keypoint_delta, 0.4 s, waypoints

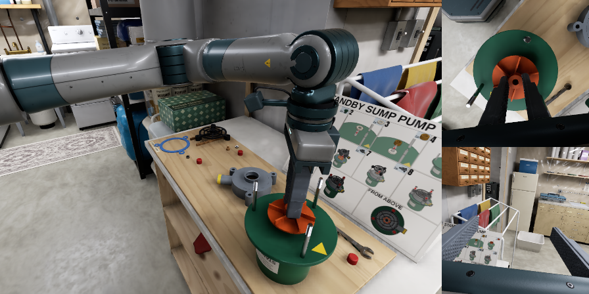R 236 -45 37, 74 7 66, 66 3 -75, 128. L 130 313 322, 0 100 0, 12 0 99, 24. Base. Camera 491, -1 50 87, 100 1 0

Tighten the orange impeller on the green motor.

R499500501501500499501500499 L500500501506500473495500527 B500500500
